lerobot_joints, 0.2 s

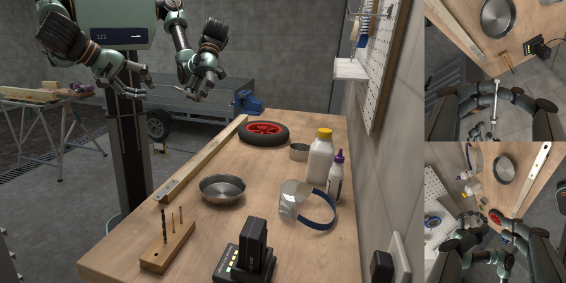R joints 58 -6 47 50 -103 134, 642 3 1234, -13 78 -61, -48 -59 -65, 18, tips 0 -18 145, 12 17 146, -12 17 146. L joints 33 2 94 28 -99 -158, 638 151 1187, 39 -43 -81, 91 27 30, 1, tips 0 11 128, 12 -7 130, -12 -7 130. Torso joints 918. Camera 1409 -112 1390, -86 35 -38, 38 93 0
{"right_j1.pos": 58.1, "right_j2.pos": -6.1, "right_j3.pos": 47.3, "right_j4.pos": 50.5, "right_j5.pos": -103.3, "right_j6.pos": 134.1, "right_grip.pos": 15, "right_thumb_x.pos": 0.0, "right_thumb_y.pos": -18.4, "right_thumb_z.pos": 145.0, "right_index_x.pos": 11.5, "right_index_y.pos": 17.2, "right_index_z.pos": 146.0, "right_middle_x.pos": -11.5, "right_middle_y.pos": 17.2, "right_middle_z.pos": 146.0, "left_j1.pos": 33.0, "left_j2.pos": 2.4, "left_j3.pos": 93.6, "left_j4.pos": 28.2, "left_j5.pos": -99.4, "left_j6.pos": -157.7, "left_grip.pos": 1, "left_thumb_x.pos": 0.0, "left_thumb_y.pos": 10.6, "left_thumb_z.pos": 128.4, "left_index_x.pos": 11.5, "left_index_y.pos": -7.1, "left_index_z.pos": 130.1, "left_middle_x.pos": -11.5, "left_middle_y.pos": -7.5, "left_middle_z.pos": 130.0, "t1.pos": 918.1}

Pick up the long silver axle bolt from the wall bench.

{"right_j1.pos": 57.2, "right_j2.pos": -6.8, "right_j3.pos": 47.8, "right_j4.pos": 54.5, "right_j5.pos": -100.0, "right_j6.pos": 154.0, "right_grip.pos": 16, "right_thumb_x.pos": 0.0, "right_thumb_y.pos": -18.8, "right_thumb_z.pos": 145.1, "right_index_x.pos": 11.5, "right_index_y.pos": 17.7, "right_index_z.pos": 146.1, "right_middle_x.pos": -11.5, "right_middle_y.pos": 17.7, "right_middle_z.pos": 146.1, "left_j1.pos": 32.9, "left_j2.pos": 2.5, "left_j3.pos": 93.7, "left_j4.pos": 28.3, "left_j5.pos": -99.3, "left_j6.pos": -157.6, "left_grip.pos": 0, "left_thumb_x.pos": 0.0, "left_thumb_y.pos": -3.4, "left_thumb_z.pos": 119.2, "left_index_x.pos": 11.5, "left_index_y.pos": 5.6, "left_index_z.pos": 122.6, "left_middle_x.pos": -11.5, "left_middle_y.pos": 6.2, "left_middle_z.pos": 121.2, "t1.pos": 918.1}
